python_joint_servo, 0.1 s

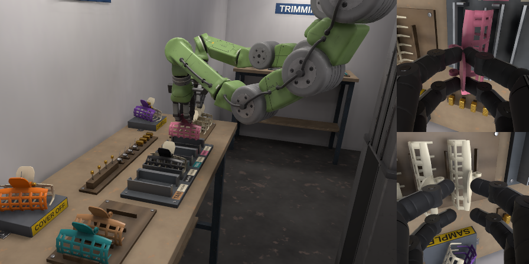R joints 28 15 56 27 147 137 14, 544 -355 970, -1 35 -94, -2 94 35, 15, tips 18 -16 146, 18 16 147, -18 15 147, -18 -15 146. L joints -29 22 19 73 151 130 79, 516 -132 981, 1 -34 -94, -2 94 -34, 0, tips 19 6 145, 18 -7 146, -18 -7 145, -18 5 146. Torso joints 795. Base. Camera 190 898 1333, 24 -90 -35, -96 -27 4
right.servo_j([0.483, 0.265, 0.982, 0.468, 2.564, 2.387, 0.242])
right.gripper.move(0.015)
right.move_thumb(0.018, -0.016, 0.146)
right.move_index(0.018, 0.016, 0.147)
right.move_middle(-0.018, 0.015, 0.147)
right.move_ring(-0.018, -0.015, 0.146)
left.servo_j([-0.511, 0.388, 0.337, 1.276, 2.629, 2.270, 1.381])
left.gripper.move(0.000)
left.move_thumb(0.019, 0.006, 0.145)
left.move_index(0.018, -0.007, 0.146)
left.move_middle(-0.018, -0.007, 0.145)
left.move_ring(-0.018, 0.005, 0.146)
torso.move(0.795)
base.move(0.000, 0.000, 0.000)

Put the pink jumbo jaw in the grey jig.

right.servo_j([0.480, 0.261, 0.987, 0.470, 2.562, 2.390, 0.244])
right.move_thumb(0.018, -0.015, 0.147)
right.move_ring(-0.018, -0.016, 0.146)
left.servo_j([-0.508, 0.385, 0.339, 1.278, 2.627, 2.274, 1.376])
left.move_thumb(0.019, -0.009, 0.137)
left.move_index(0.018, 0.015, 0.133)
left.move_middle(-0.018, 0.015, 0.133)
left.move_ring(-0.018, -0.017, 0.133)
